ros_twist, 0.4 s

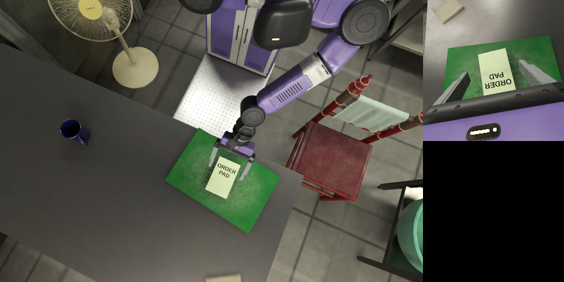R 649 241 999, 62 0 -78, 0 -100 0, 110. Camera 785 235 1928, -22 -9 -97, -41 91 1

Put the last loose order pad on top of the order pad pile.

twist: {linear: {x: -0.049, y: -0.002, z: 0.067}, angular: {x: 0.00, y: 0.00, z: 0.00}}
gripper: {position: 0.110}
